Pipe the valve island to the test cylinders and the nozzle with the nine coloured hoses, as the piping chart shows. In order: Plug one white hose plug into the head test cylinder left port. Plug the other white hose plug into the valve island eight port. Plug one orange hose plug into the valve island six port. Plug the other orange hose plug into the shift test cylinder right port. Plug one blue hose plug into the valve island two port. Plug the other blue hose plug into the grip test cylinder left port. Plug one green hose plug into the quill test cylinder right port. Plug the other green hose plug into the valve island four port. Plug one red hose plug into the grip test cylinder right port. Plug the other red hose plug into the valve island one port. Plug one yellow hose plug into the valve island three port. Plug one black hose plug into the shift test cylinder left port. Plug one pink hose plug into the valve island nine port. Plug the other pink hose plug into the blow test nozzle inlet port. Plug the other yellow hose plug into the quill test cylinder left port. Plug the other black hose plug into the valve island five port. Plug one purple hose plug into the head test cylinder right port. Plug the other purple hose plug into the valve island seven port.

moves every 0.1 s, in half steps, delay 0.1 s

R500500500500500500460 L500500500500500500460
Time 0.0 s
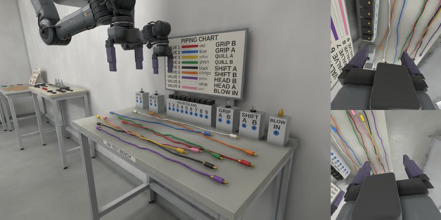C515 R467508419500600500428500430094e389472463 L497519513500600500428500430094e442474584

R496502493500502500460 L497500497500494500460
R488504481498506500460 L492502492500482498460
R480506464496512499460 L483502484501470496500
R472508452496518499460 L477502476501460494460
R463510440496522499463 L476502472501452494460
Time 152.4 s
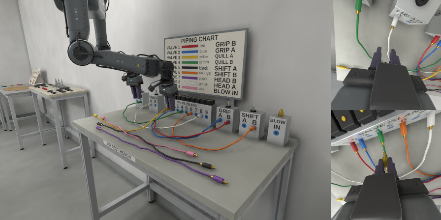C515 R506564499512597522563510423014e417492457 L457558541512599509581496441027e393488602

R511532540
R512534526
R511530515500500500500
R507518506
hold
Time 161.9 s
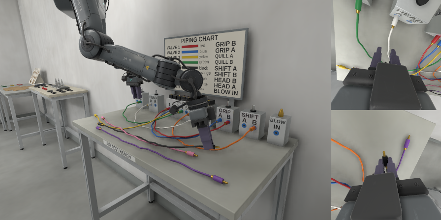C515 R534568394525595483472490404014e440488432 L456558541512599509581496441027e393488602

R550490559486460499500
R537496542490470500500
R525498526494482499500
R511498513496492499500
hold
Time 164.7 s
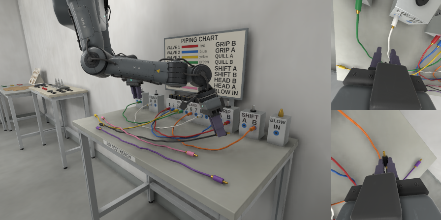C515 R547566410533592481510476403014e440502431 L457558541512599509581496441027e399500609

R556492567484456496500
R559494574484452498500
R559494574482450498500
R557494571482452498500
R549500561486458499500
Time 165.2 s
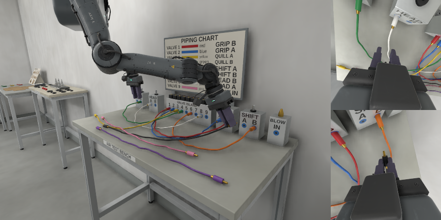C515 R563564429543589482548461422014e450498428 L457558541512599509581495441027e399500609

R544510549490466498500
R537522536494482499500
R531532524498494500500
R525534516
R519528509
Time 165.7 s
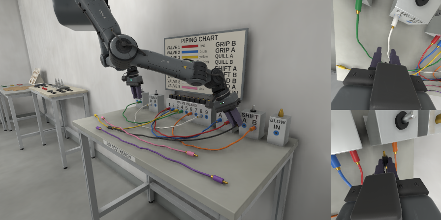C515 R574570440547587486563456436014e462493431 L457558541512599509581495441027e399500609

R510516502
hold
hold
hold
hold
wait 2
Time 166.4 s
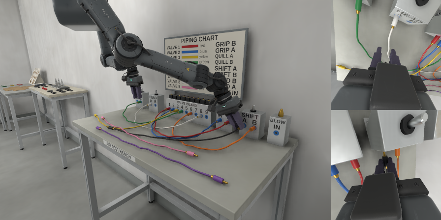C515 R575572441547587486563456436014e466492435 L457558541512599509581495441027e399500609

hold
R505500503
R508500508
R511500513
R512498511
R511498513
R513498513
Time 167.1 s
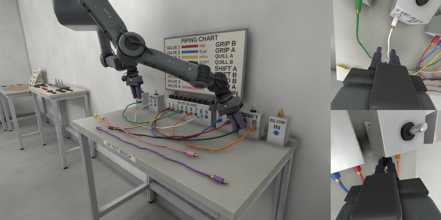C515 R577573442547587486563456436014e469491437 L456558541512599509581495441027e399500609

R513498513
hold
hold
hold
R512496517503498497500
R519494525
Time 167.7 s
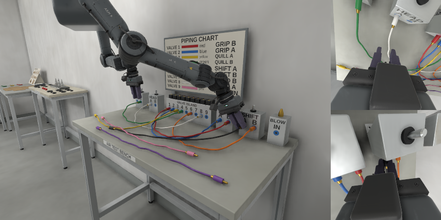C515 R578573443546587485563456436014e470490438 L456558541512599509581496441027e399500609

R525490535505496495500
R531488542506494493500
R530488540506494493500
R525490535506494493500
R514494518503496497500
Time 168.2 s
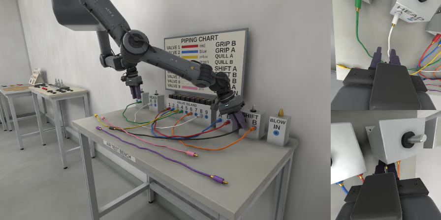C515 R579573444546587485562456436014e472489440 L456558540512599508581496441027e399500609

R502500500500500500500
R497502495500500500500
R495502495500500502500
R500502500500500500500
R504500507
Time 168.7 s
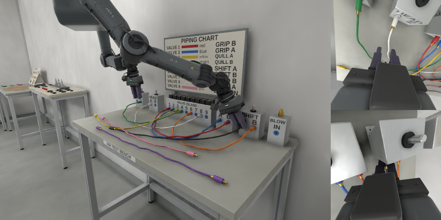C515 R579573444546587485563456436014e471490439 L457558542512599509581495442027e398500609

R504500507500498500500
hold
hold
R500500502500500500500
hold
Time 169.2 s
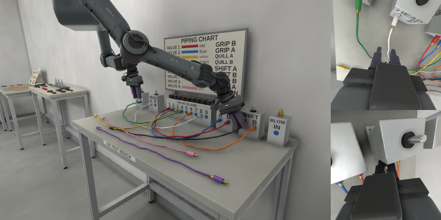C515 R579573444546587485563455436014e471489439 L457558541512599509581495441027e399500609

hold
hold
R501500502500500500510
R501500502500500500506
hold
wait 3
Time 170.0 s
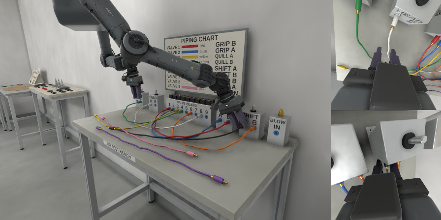C515 R579573445546587484562455436020e471489439 L457558541512599509581496441027e399500609

R499498498
R492488498502502500500 L493502496500494500500
R482474500502506500507 L485506494501488502500
R465464494506520501500 L471510491502480507500
R450462486512536501500 L460512488502470509500
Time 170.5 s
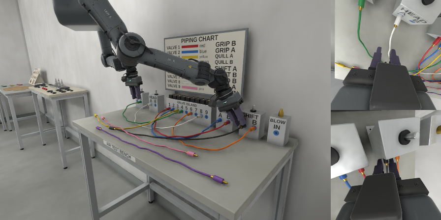C515 R576568444546588484560456433020e468491437 L454559540510599510585497447027e400500609

R439474471515546499500 L452516485504462511500
R434490459517550498500 L448518484504460511500
R435502454516550500500 L449516482504462511500
R438508457515546499500 L452514485504464509500
R455506467511536498500 L466510488502472507500
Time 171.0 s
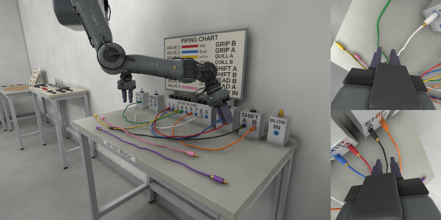C515 R559564435538590479524468408027e452499434 L441563536496599514598507480027e400502605

R469504476506524499500 L479508493501482504500
R486502489504514501500 L490504498
L496502499500498502500
L500500500
hold
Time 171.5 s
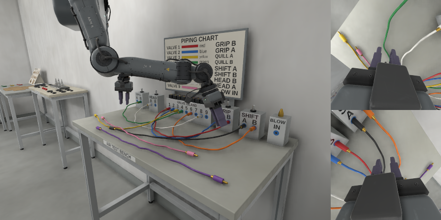C515 R554565431534591477508473404027e445501434 L437565535491599514599511491027e399503603

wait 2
R501500504 B500500499
R505500512500498500500 L500500502500498500500 B500500496
R511500521500496500500 L497500505500496500500 B500500491
R516500528500494500500 L496500507500494500500 B500500487
R519500533500494500500 L496500509500494500500 B500500484
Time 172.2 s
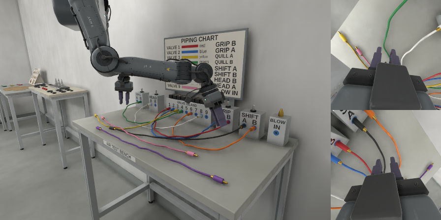C515 R554565431534591477509473404027e446501434 L437565535491599514599511491027e399503603

R520500538500492500500 L494500509500494500500 B500500482
R518500537500492500500 L494500509500494500500 B500500482
R515498530500494500500 L494500507500494500500 B500500485
R511500521 L497500503500494500500 B500500489
R507500512500498500500 L500500502 B500500494
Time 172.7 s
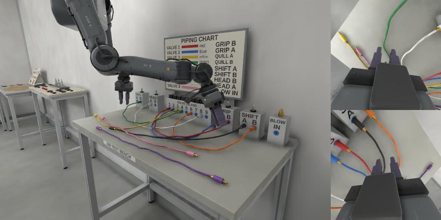C515 R553565431534591477509473404027e446500434 L437565535491599514599511491027e403502605

hold
hold
R487502493502508500500 L492502498501494502500
R476504482506520499500 L481506493501486504500
R458506469511532498500 L466510488501476506500
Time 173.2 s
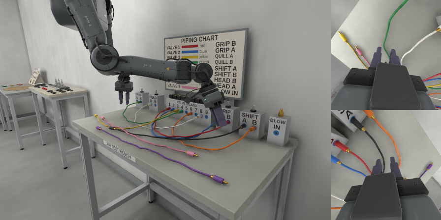C515 R553565430534591477506473404027e445500434 L437565535490598514599511494027e404502604

R443506462515542499500 L459512484502468509500
R434508458516546500500 L451512482504464509500
R433508455516548500500 L447510479505460512500
R433508455515550499500 L443508480505458512500
R434508458515550499500 L445506479504458511500
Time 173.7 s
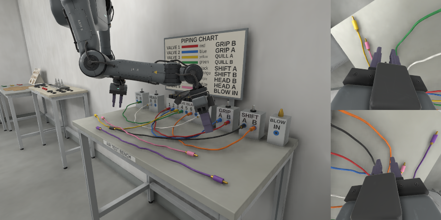C515 R537567420525594478469487406027e434504437 L425568530477597512595519524027e398503599

R435508462516548500500 L449504480502462509500
R440506465515544499500 L455504483502468509500
R455504475510534500500 L468502488502476507500
R471502483506522499500 L480502491503486505500
R487500493 L493500496501494502500
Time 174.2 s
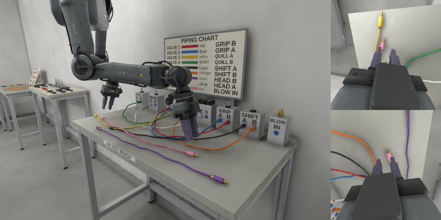C515 R521568410518597482432499426027e425506444 L411569525466594505580526554027e388503594

R497500497
hold
hold
hold
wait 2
R500510500500496500500 L497510497504502493494
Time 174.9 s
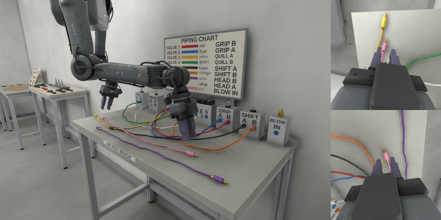C515 R519569409517597483429500429027e424507444 L411569525465594505578526557027e388503593

R502522500500492500500 L494520492510504484500
R502536500500488500500 L490528489515504479500
R502542499500484500500 L490534489516506475500
R500542498500488500500 L491536494513506479500
R500538498 L493536496510504486500
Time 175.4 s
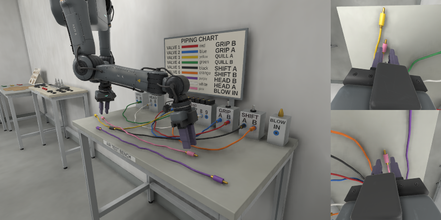C515 R519577408518597485437500422027e425507446 L408576523482597517583506555021e399505594

R500530500 L495536495504502493500e496504474
R500524500 L499532498
R498514500 L498518500500500500500
hold
hold
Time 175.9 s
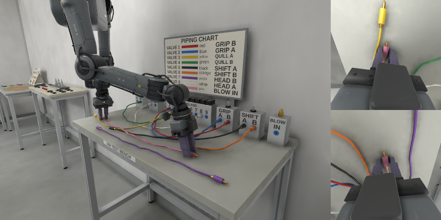C515 R519583408519597485437500422027e427506446 L407583522487597520584500554021e399506589

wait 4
R500500498
hold
hold
R500500500500498500474 L502500500500500500479
hold
R500500500500500500500 L500500500
hold
